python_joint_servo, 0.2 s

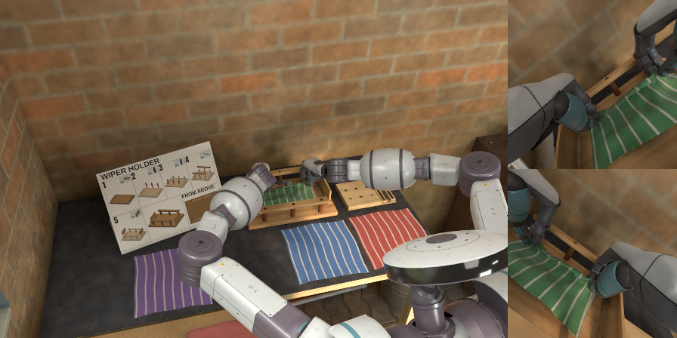R joints 133 35 -109 91 45 -53 78, 954 -110 57, 25 1 -97, 97 0 25, 0, tips 23 59 151, 30 79 153, 6 71 154. L joints 128 32 -101 80 55 -42 53, 994 75 58, 23 -5 -97, -94 26 -24, 0, tips 19 -45 154, 31 -59 154, 6 -60 154. Torso joints 296. Base. Camera -265 565 1261, 73 -26 -63, -35 -94 -1
right.servo_j([2.325, 0.611, -1.898, 1.581, 0.779, -0.917, 1.364])
right.gripper.move(0.000)
right.move_thumb(0.023, 0.059, 0.151)
right.move_index(0.030, 0.079, 0.153)
right.move_middle(0.006, 0.071, 0.154)
left.servo_j([2.236, 0.559, -1.770, 1.400, 0.959, -0.728, 0.918])
left.gripper.move(0.000)
left.move_thumb(0.019, -0.045, 0.154)
left.move_index(0.031, -0.059, 0.154)
left.move_middle(0.006, -0.060, 0.154)
torso.move(0.296)
base.move(0.000, 0.000, 0.000)

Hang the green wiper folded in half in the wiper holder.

right.servo_j([2.325, 0.610, -1.897, 1.575, 0.782, -0.915, 1.359])
right.gripper.move(0.009)
right.move_thumb(0.022, 0.041, 0.152)
right.move_index(0.030, 0.079, 0.154)
right.move_middle(0.006, 0.078, 0.154)
left.servo_j([2.236, 0.564, -1.769, 1.411, 0.953, -0.732, 0.923])
left.gripper.move(0.004)
left.move_thumb(0.022, -0.041, 0.153)
left.move_index(0.030, -0.072, 0.154)
left.move_middle(0.006, -0.076, 0.155)
